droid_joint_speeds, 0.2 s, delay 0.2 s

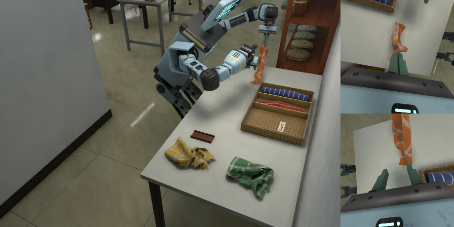R joints 125 45 -78 116 109 -65 -20, 461 -61 947, 0 62 -79, 100 0 0, 52. L joints 141 44 -81 101 117 -89 -28, 496 150 1023, 0 -35 -94, -100 0 0, 2. Torso joints 300. Base. Camera 811 -1714 1825, -41 69 -60, 88 47 -7

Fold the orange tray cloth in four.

[-0.31, 0.39, 0.24, 0.19, 0.31, 0.36, -0.39, 0.53, 0.19, -0.02, 0.06, -0.13, 0.28, 0.07, 0.01, 1.00, -0.006, 0.000, 0.000, 0.00]
